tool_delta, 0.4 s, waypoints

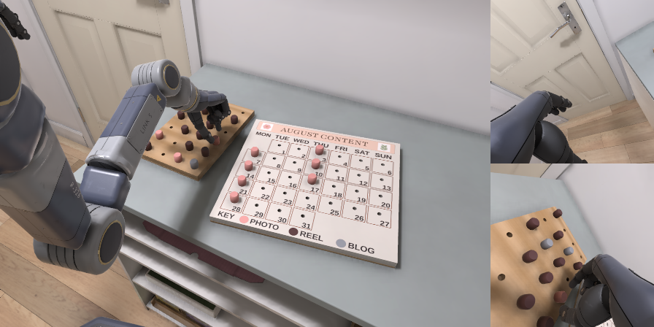R -93 540 654, 28 96 -9, 32 0 95, 18, tips 15 24 124, 15 70 126, 6 43 74, -10 40 66, -22 39 60. L -541 347 735, 0 100 0, -23 0 -97, 96, tips 15 12 123, 21 -106 124, 4 -106 125, -13 -107 122, -28 -104 102. Base. Camera 1353, -2 70 71, 100 3 0

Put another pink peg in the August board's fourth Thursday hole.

R505500517499500500488t500506500i501488500m500500499r500501500l500500500 L500500500 B500500500
